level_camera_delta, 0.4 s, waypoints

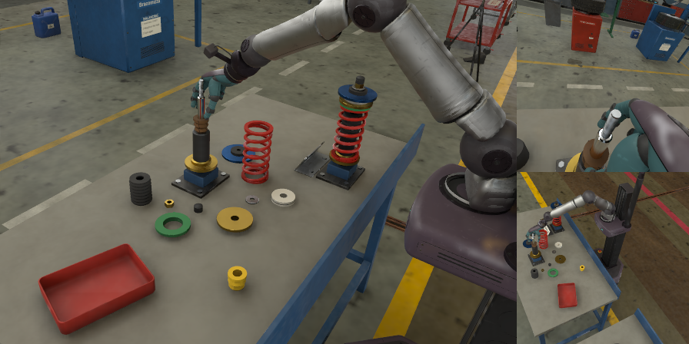R -114 527 1096, -33 93 -18, -49 0 87, 56, tips 15 11 124, 24 82 125, 7 82 125, -10 40 67, -22 39 59. Base. Camera 1502, 4 55 84, 100 -7 0

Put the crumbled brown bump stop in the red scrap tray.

R501529499500500500499t500500500i500500500m500500500r500500500l500500499 B500500500
